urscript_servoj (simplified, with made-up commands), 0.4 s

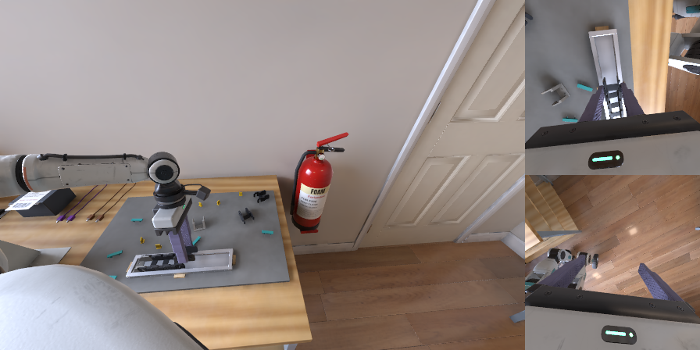R joints -10 109 29 116 -65 97 -145, 341 -377 294, 0 0 -100, 0 -100 0, 128. L joints 78 91 -95 121 93 -81 -25, 278 384 66, -17 -12 -98, -79 -57 21, 39. Torso joints 335. Base. Head 31 37. Camera 144 45 558, 68 42 -60, 52 -85 0
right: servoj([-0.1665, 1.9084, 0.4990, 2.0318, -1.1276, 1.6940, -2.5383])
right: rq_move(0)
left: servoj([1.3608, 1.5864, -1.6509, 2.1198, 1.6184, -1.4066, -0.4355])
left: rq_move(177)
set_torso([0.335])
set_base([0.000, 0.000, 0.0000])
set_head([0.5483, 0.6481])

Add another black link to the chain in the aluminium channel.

left: servoj([1.3480, 1.5886, -1.6585, 2.1265, 1.6067, -1.3897, -0.4323])
left: rq_move(196)
set_base([0.000, 0.000, -0.0001])
